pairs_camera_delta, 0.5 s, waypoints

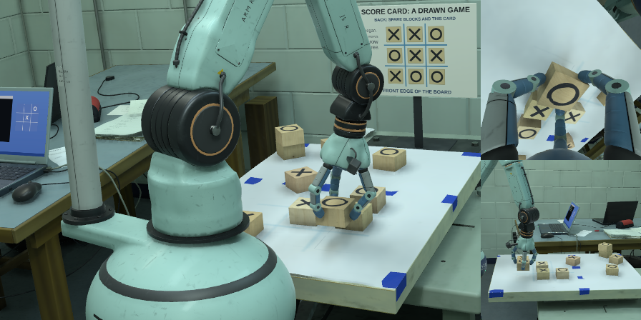R 184 92 1536, -12 95 30, -88 -24 41, 61, tips 0 -35 146, 35 19 146, -36 19 146. Base. Camera 657, -10 -95 -31

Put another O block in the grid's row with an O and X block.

position x=-1 y=+14 z=+3 rotation rx=-0.1 ry=+0.1 rz=+0.0 grip=-15 thumb thumb_x=+0 thumb_y=+5 thumb_z=-2 index index_x=-15 index_y=-4 index_z=-3 middle middle_x=+16 middle_y=-4 middle_z=-4 | base forward=+0 left=+0 turn_left=+0.0
